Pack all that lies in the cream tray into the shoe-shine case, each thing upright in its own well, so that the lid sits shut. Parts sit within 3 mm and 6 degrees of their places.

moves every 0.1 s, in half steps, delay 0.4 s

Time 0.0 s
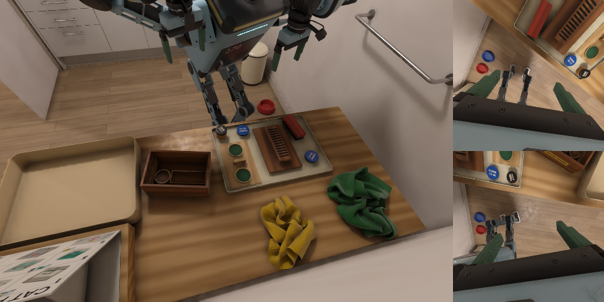C557 R473601408500600500420500441110e405567440 L562617427500600499420499441110e614576482

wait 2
R498504496500502498500
R493510491501506496500
R488516483503508496500
R487522477503512494500e484538484
R486530474503514492500e481550476
R488540469505516489500e481558474
R491548465507516491500e486564468
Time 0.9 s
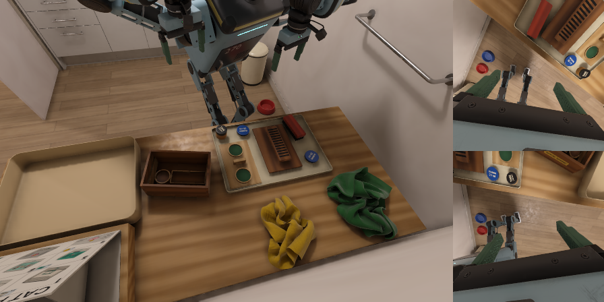C557 R472603407502600501418502443110e404571439 L562617427500600499420499441110e614576482

R497554464507516491500e491572461
R507560463509514491500e496576456
R518564465509512493500e507578449
R530568466508512497500e517578443
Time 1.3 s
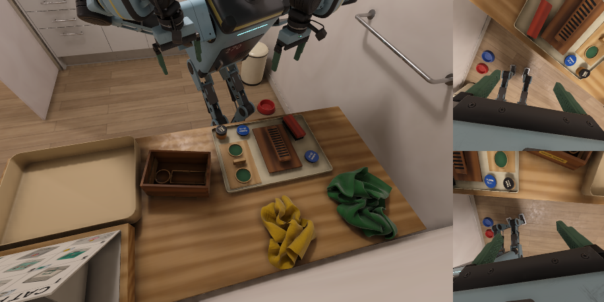C557 R469610401509600504412510453110e400583433 L562617427500600499420499441110e615576482

R540570469508510499500e527574440
R551568475506506499500
R562562478504502501500e548562437 Le500500500
R570558483503500506500e560556432
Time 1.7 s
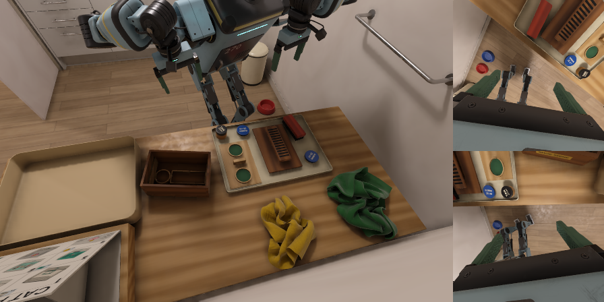C557 R471624393515598510409518463110e401600422 L562617427500600499420499441110e614576482

R575548488497498506500e563540439
R576544492495498509500e566530445
R572536497493498509500e564522451
R568530499491496509500e563512458
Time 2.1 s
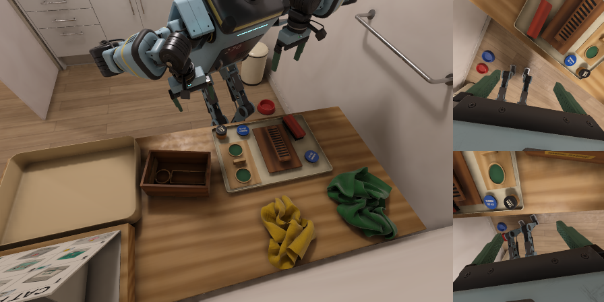C557 R484639388515598514407519467110e412614408 L562617427500600499420499441110e614576482

R561524500491496509500e564506462
R553518501491496507500e553502471
R545512502491496505500e548498478
R537508503491496505500e538494481
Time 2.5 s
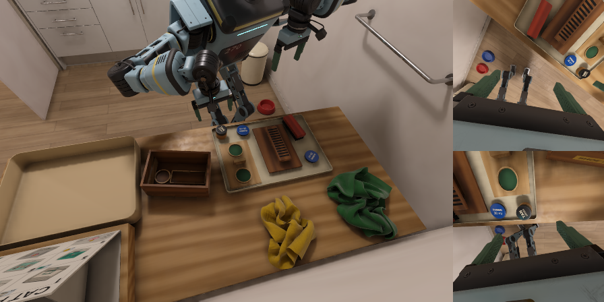C557 R500648386508599510407511465110e427619397 L562617427500600499420499441110e614576482

R527508503493498505500e528498486
R516504500e517498494
R506500499498498500500
R500502500
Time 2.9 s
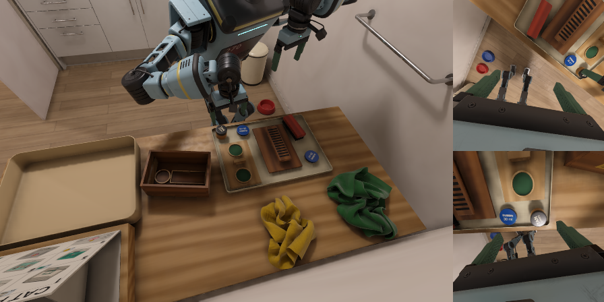C557 R511652387502600503408503462110e438619391 L562617427500600499420499441110e614576482

R500500500500500500500
R500500500
R500500500500500500494 L500500500500500500497
R496504501500502500500 L503506496
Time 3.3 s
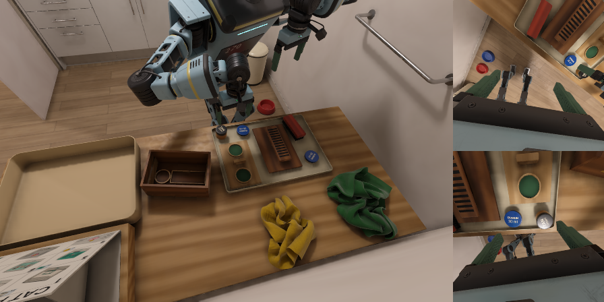C557 R514652387500600500408500460110e440619390 L562617427500600499420499441110e615576482

R490508499500508500482 L508518487500502500490
R479518497500516500500 L515536474500506500500
R467528496500524500480 L525558458500510500491
R461534497500528500500 L532574450500512500500
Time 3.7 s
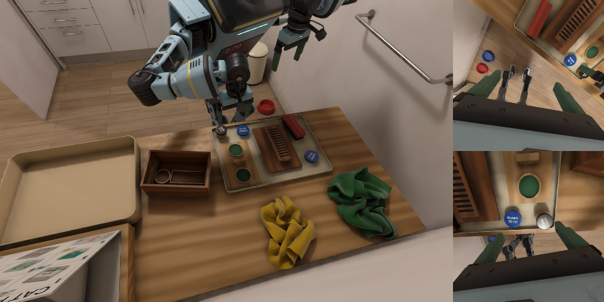C557 R514653387500600500408500461104e440619390 L562617426500600499420499441107e615576481

R461532495500530500494 L535580443500512500490
R469526496502522500500 L537584441500514500500
R482516498502514500500 L537586441500514500490
R492508499 L537584441500514500500
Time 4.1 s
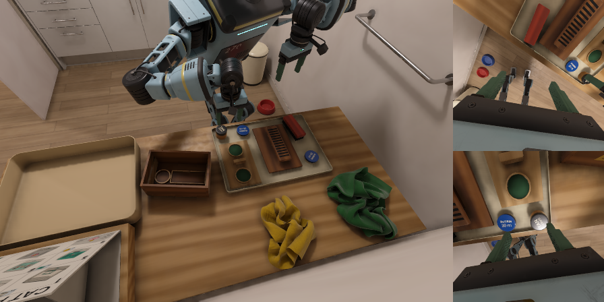C557 R507658386500600500403500477070e432620394 L568629418500600499416499446089e615584478

L537584441500514500494
L533576445500512500500
L528564454498510498500
L520542469498506498500
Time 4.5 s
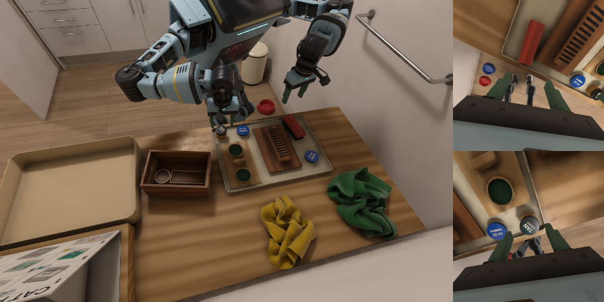C557 R503662386500600500401500489066e427620396 L576647405500600500411500455069e613596472

L510522483
L503508492500502500500
hold
hold
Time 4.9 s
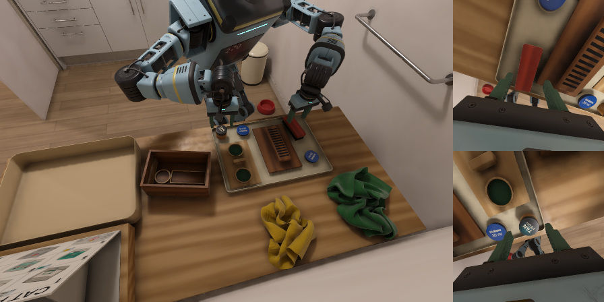C557 R503662386500600500401500489066e427620396 L582661395500600500407500462063e607605468

L500500500
R500510500 L502506500
R500520500 L504514499498500500500
R500536500 L504528499
R500546500 L504538498
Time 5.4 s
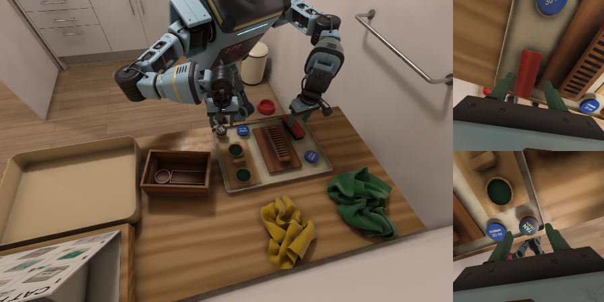C557 R503662386500600500401500489066e427620396 L583663394500600500407500463063e606606467

R498544500 L502538498
R498534500500502500474 L500530500500498500473
R500520500 L500518500
R502508500
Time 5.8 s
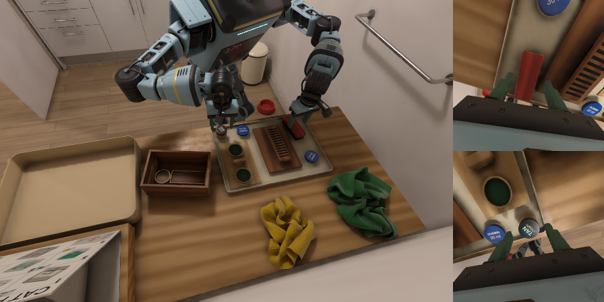C557 R503668386500600500401500488066e427622397 L584667394500600500407500463063e607609467

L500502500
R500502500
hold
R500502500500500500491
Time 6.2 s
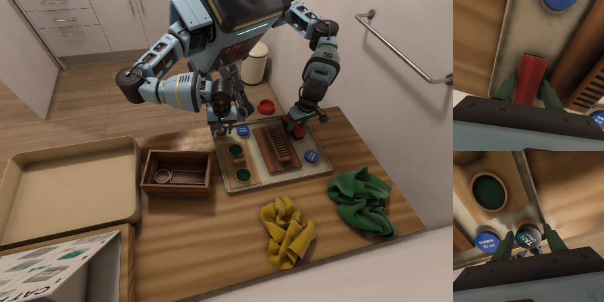C557 R502674386500600500401500489048e427623397 L584672394500600500407500462044e606611467

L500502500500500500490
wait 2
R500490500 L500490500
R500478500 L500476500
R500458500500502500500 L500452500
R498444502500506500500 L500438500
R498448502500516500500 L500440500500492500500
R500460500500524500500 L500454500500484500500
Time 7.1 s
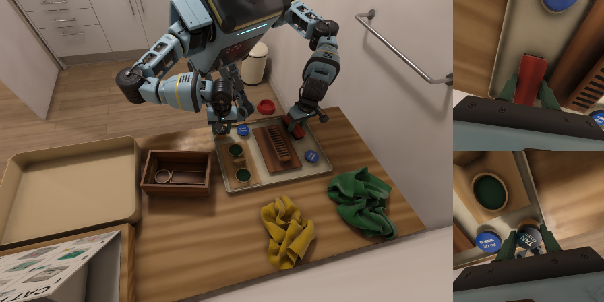C557 R503673386500600500401500489047e427623397 L584671394500600500407500462043e606611467

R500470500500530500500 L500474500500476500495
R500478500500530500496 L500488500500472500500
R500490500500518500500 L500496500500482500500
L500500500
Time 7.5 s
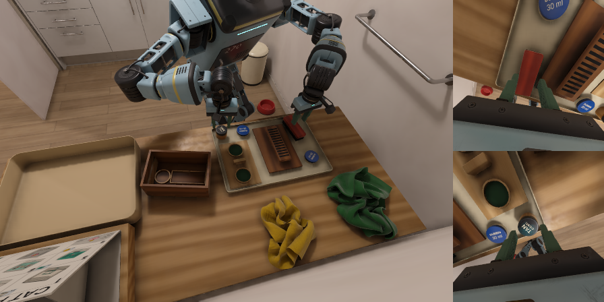C557 R503662386500600500400500501044e427620397 L584658394500600499410500457033e606604468

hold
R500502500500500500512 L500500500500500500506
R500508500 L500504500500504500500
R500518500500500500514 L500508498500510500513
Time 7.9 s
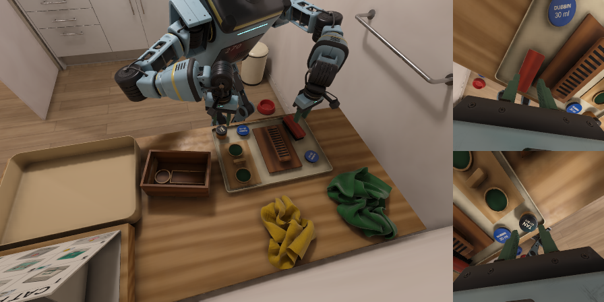C557 R502659386500600500401500515040e428620396 L584656394500600499416499445036e606603468

R500522498 L500516498500518500500
R500522498 L500520498502522500507
R500514500 L500518498502520500500
L500514498500516500500
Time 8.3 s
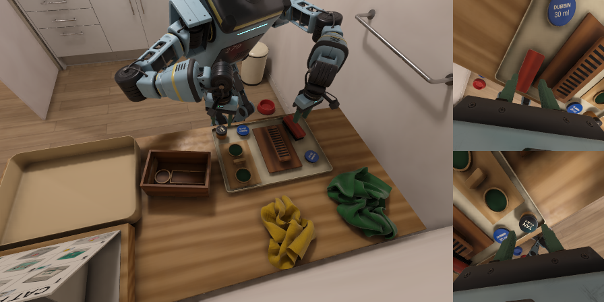C557 R503660386500600500401500515066e427620396 L584657394500600499415499448055e606604468

hold
hold
hold
R500508500 L500508500
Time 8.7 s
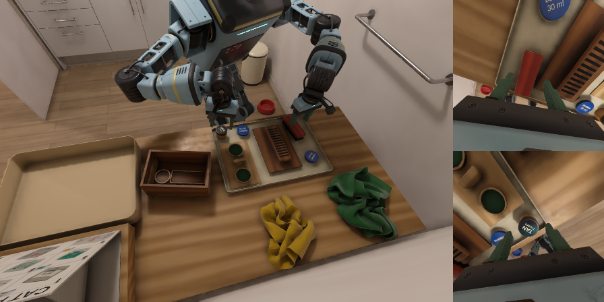C557 R502664386500600500401500515066e427621397 L584661393500600500408500461062e605606467

R502518500 L500518500
R502534500 L500534500500502500500
R500542498 L500544500
R500540500 L500540500
R500530500502500500474 L500532500500500500474
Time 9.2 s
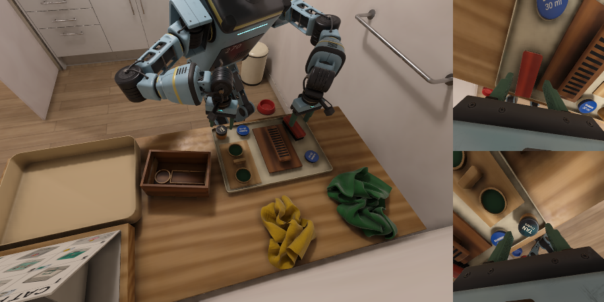C557 R502665386500600500401500515066e427621397 L584662393500600500408500462062e606607467

R500518500 L500518500
L500508500
R500502500
hold
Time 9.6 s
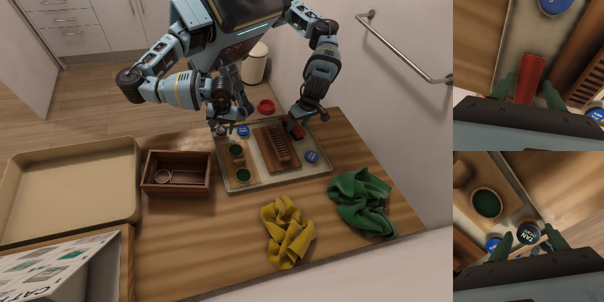C557 R503672386500600500401500515066e427623397 L584670393500600500407500463062e606611467

R500502500500500502492
L500502500500500500490
hold
hold
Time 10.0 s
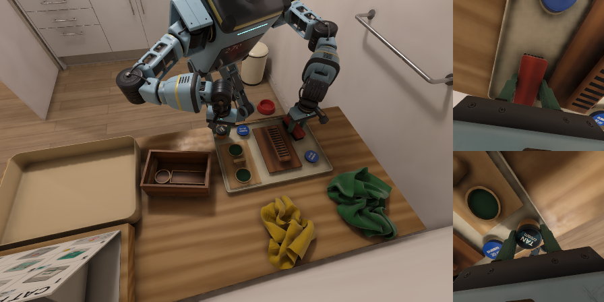C557 R503674386500600501401500515047e426624398 L584672393500600500407500463043e606612467

R500490500500500500490 L500492500
R500476500 L500478500
R508458501498504500500 L500452502
R521444505500508500500 L502436504500498500500
R543446509500516500500 L513434510500490500500
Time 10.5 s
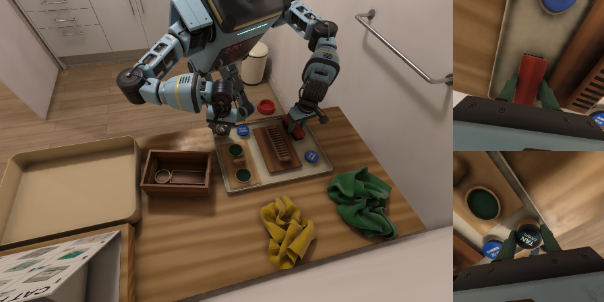C557 R503674386499600501401499515047e427624397 L584672393500600500407500463043e606612467

R566454510500524500500e570496465 L523444521500484500500
R586462513500530500500e588498462 L535458536500476500500
R597468516500534500500e598488465 L544470547500468500500
R601472517500536500500e597468469 L551476552500464500500
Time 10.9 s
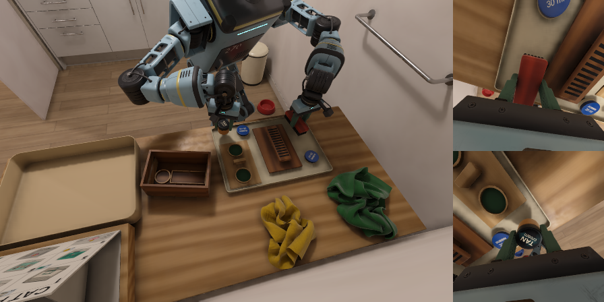C557 R507663387500600501402499522047e432623394 L585660394500600500408500460043e607605468

R599472515500538498500e596460478 L551480554500464500500
R599470515500538498500e591454484 L549480554500464500500
R597470516500536500500e596460492 L549478552500464500500
R589474515500532500500e591474498 L547482550502466500500
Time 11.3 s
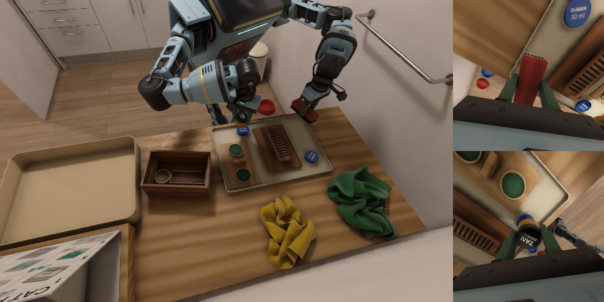C557 R528656390499600501411499545047e453619387 L594652404500600499420500440043e620600476

R576478512500528498500e571476503 L542482543502468500500
R550486510500520498500e545474504 L530488532500476500500
R527490505500510498500e527474505 L519490520500486500500
R512496500 L507494509
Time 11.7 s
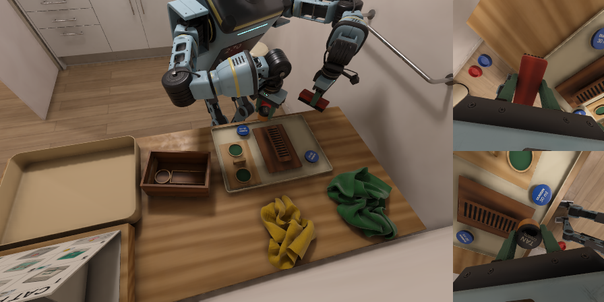C557 R549650393499600500426499568047e474611385 L604648416500600499439499421043e632597488

R502500500500502500500
L500502500
hold
hold
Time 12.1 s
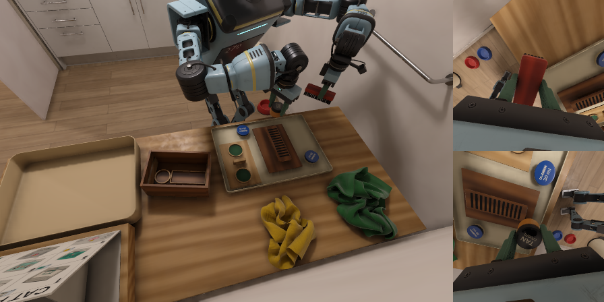C557 R557648395500600500433500574047e481607386 L609646421500600499449499414043e636595493

B502497495
R500500500 B506492487
B511487478
B515481470
B519476462
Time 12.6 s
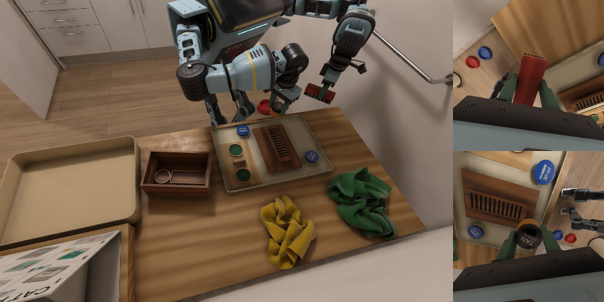C557 R556648395500600500434500575047e480607385 L609646421500600499449500414043e635595492

B522472456
B524468450
B526466446
B527464443
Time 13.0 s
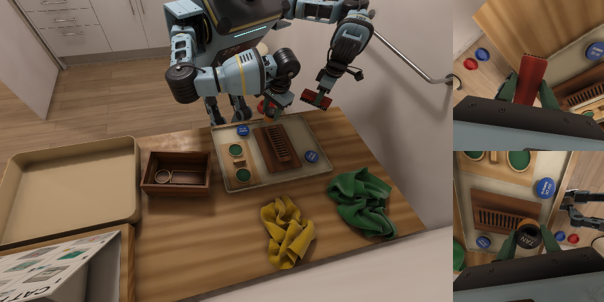C557 R545648384500600500440500580047e466607379 L599646406500600499443499418043e630596471

B528463442
B528463441
B527464442
B525466446
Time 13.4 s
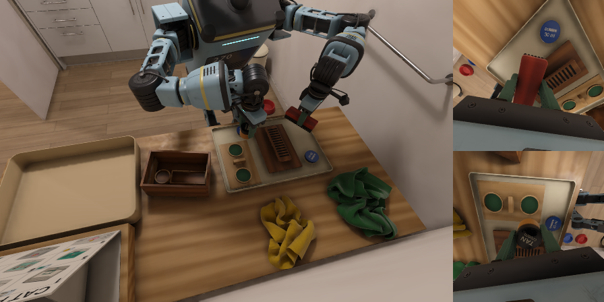C557 R517648362500600500453500588047e437607370 L574646376500600499430500428043e614595435

B523468450
B521472456
B519476462
B515481469
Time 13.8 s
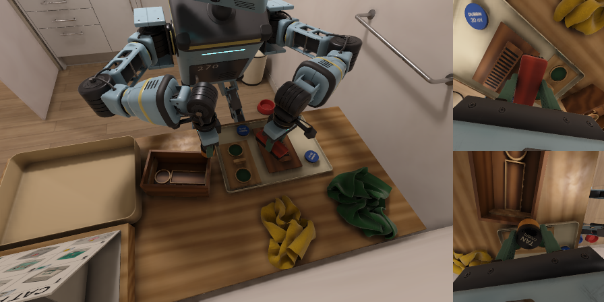C557 R482648344500600500469500595047e405607366 L540646347500600500419500442043e591595398

B511486477
B506492487
hold
hold
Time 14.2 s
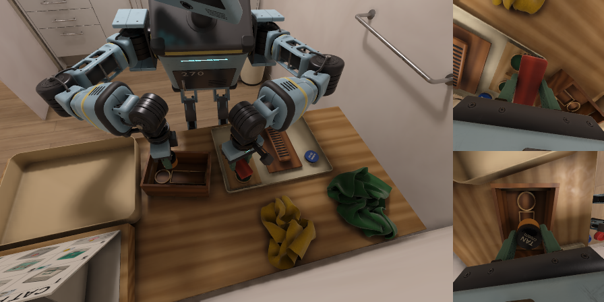C557 R454648335500600500482500598047e383607367 L513646330500600500412500453043e571595376

hold
hold
hold
R502508502
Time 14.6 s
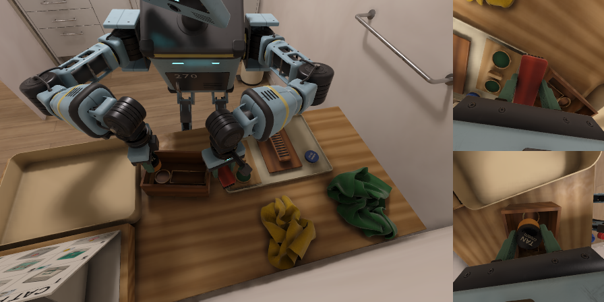C557 R447648333500600500485500599047e379607367 L505646327500600499410500456043e567595372

R505518505
R505538507
R505554505
R502566504
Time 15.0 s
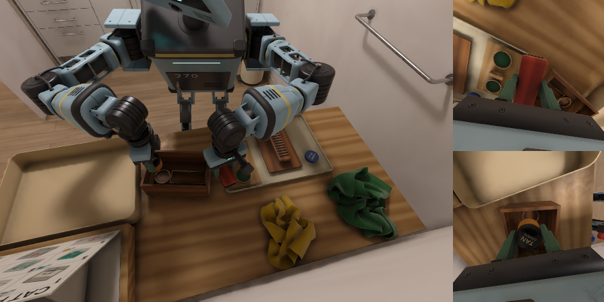C557 R448648334500600500485500599047e379607367 L506646327500600499410500456043e568595373

R500570502
R498562500
R498550500
R498538500e498512502
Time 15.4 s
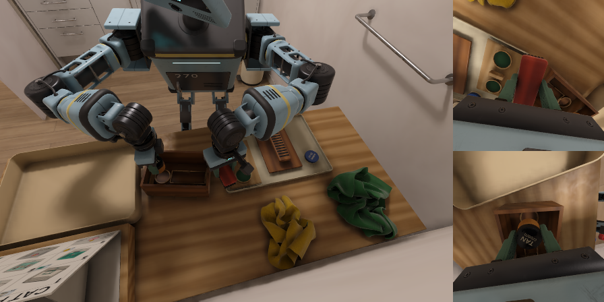C557 R449658335500600500485500599047e379613367 L506646327500600499410500456043e567595373

R500526500
R500514498
R500508500502500500515
R500502500
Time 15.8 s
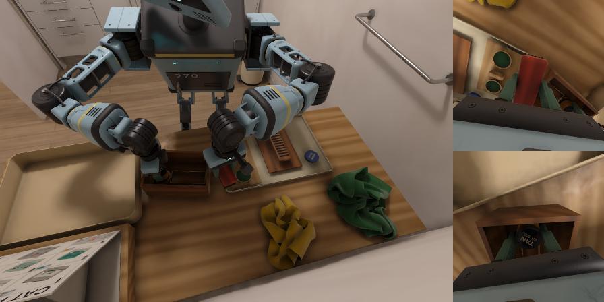C557 R448671335500600500485500599047e378619368 L506646327500600499410500456043e567595373

R500502500500500500500
hold
hold
hold
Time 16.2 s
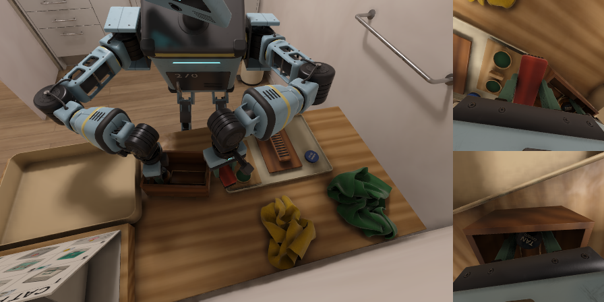C557 R448674335500600501485499599060e378619368 L506646327500600499410500456043e567595373

R500488500 L500500500500496500500
R500474500 L500500500500490500500
R500452500 L500498500500480500500
R498434502 L500498500500472500500
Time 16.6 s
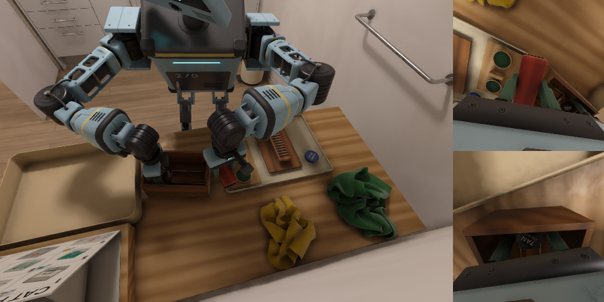C557 R448674335500600501485499599062e378620368 L506646327500600499410500456043e567595373

R495430509500496500500 L500500500500468500500
R490440515500490500503 L500500500500464500500
R481458527500480500500e479472511 L500498500500464500500
R473478540500472500500e466486518 L498498500500464500500
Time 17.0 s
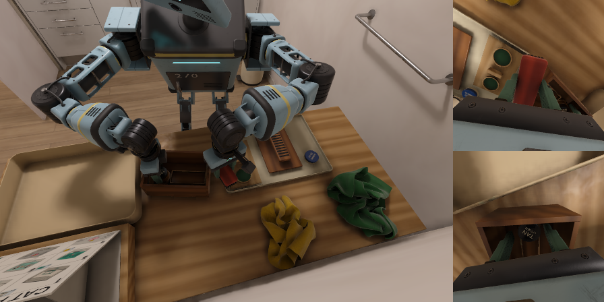C557 R448664335500600500485500599062e378615368 L506646327500600499417500444043e567595373

R468492549500466500500e461498523 L492500503498464498500
R466498549500464502500 L480500505498464498500
R466500551500464502500 L461502509500464500500
R466500551500464500504 L443502513500464500500
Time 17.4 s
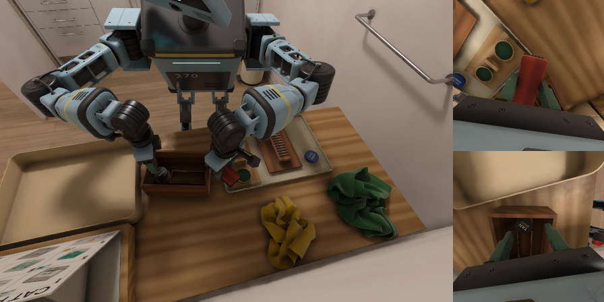C557 R444654341500600500471500596065e373610370 L506646327500600500436500423043e567595373

R464500551502464500500 L432502517500464500500
R464500551502464500505 L424502520500464500500
R466500551500462500500 L422504520500464502500e440492492
R466502551500464500500 L424504520500464502500e437488494
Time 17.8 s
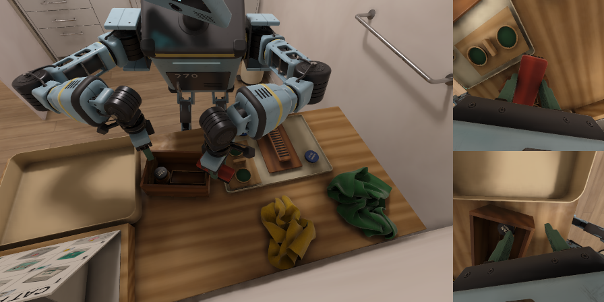C557 R437654352500600500446500584065e364611376 L498647329501600499460500409043e561594371

R468500549500466502500 L435502514500470500500e447498497
R469500544500468502500 L451502512500478500500e457500497
R478500533500476500500 L471500508500486502500
R487500522502484500500 L488500504
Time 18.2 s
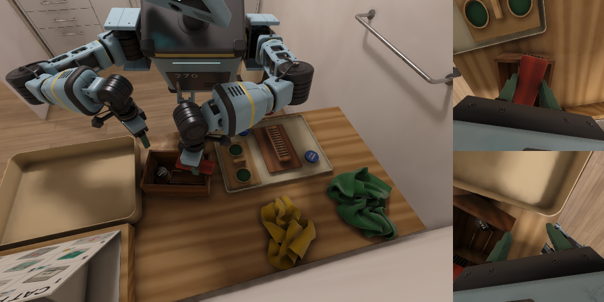C557 R429654363500600500425500566070e355612384 L481647333500600500486500401043e548592369

R493500511 L498500498500498500500
L500500498
hold
hold
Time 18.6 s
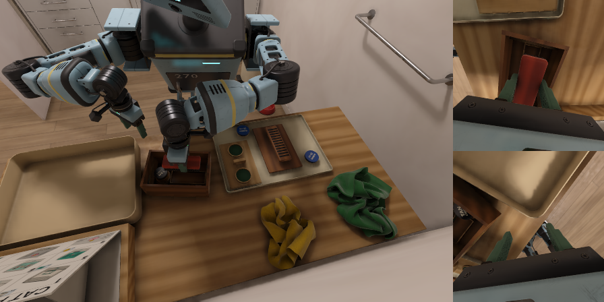C557 R424654371500600500414500550070e350612389 L473648335500600500498500400043e542592369

hold
hold
hold
L502500502
hold
